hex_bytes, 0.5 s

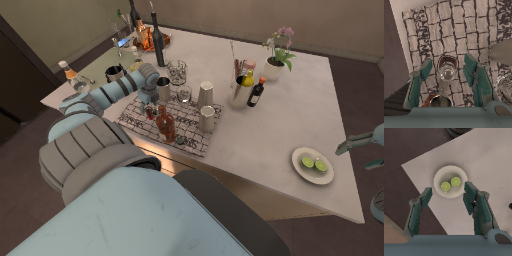R 514 428 183, -2 100 1, -72 -2 69, 67. L -222 550 502, -28 95 17, 53 0 84, 67. Camera 1555, 0 83 56, 100 0 0

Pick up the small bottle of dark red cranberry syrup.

8008008008008008007057E97FB84A800800800708
